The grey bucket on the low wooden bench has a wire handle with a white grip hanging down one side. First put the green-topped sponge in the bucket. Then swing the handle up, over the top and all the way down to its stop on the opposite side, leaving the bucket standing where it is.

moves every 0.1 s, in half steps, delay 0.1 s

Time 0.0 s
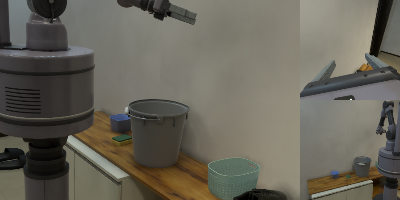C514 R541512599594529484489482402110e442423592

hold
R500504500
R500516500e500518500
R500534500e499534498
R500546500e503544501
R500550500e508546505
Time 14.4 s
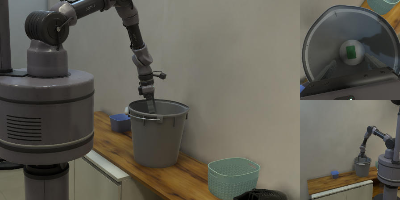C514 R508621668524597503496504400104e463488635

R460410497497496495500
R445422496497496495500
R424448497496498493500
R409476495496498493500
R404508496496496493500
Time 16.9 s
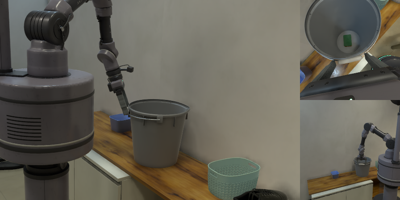C514 R478621667534594501502500400103e444482644

hold
hold
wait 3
R502484499
R502464499
R507446500
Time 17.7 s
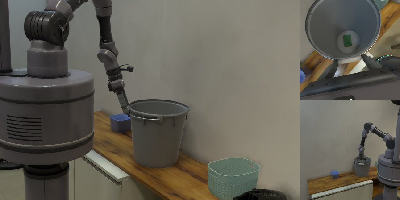C514 R478619667534594501503500400090e443479642

R513434501502500499507
R524426501
R535422503
R547426505
R555432504501500497500
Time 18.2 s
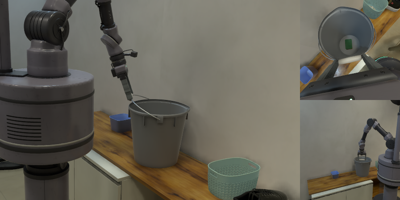C514 R484600667534594501503500400090e442465631

R564438503
R570446504
R577456505
R583466506
R587478505
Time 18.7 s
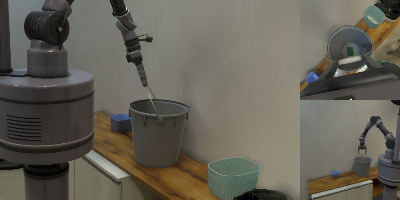C514 R502585668534594501503500400090e448462624

R589488504
R589500504
R588512502501500494500
R585522502
R580532502
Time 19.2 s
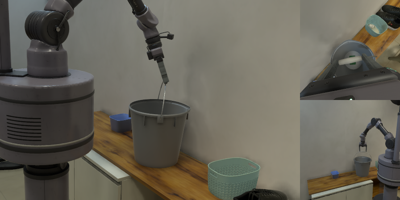C514 R525584668536593501503500400090e459471624

R576544503
R569552500
R560560501
R553568501
R543574500501500497500
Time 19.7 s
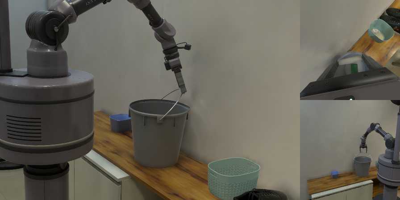C514 R544597668536593501503500400090e472489626

R533578500
R523572502501500497500
R514562500
R507548500
R503536501501500497514
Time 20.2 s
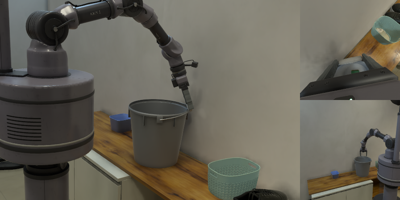C514 R551616668537593501502500400087e477504628

R500520500
hold
hold
hold
hold
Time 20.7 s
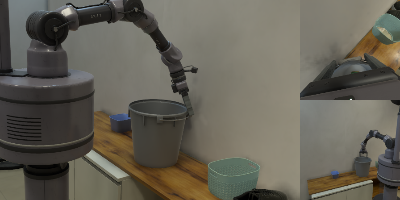C514 R551619668538593501502500400103e477506629

R496474498
R491446494
R482422488500500500503
R475410483498500501505
R469406478
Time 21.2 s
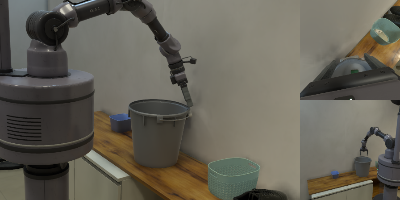C514 R548604666538592502503500400103e473491626

R465410475498500501507
R470428479
R477448484
R489474490
hold
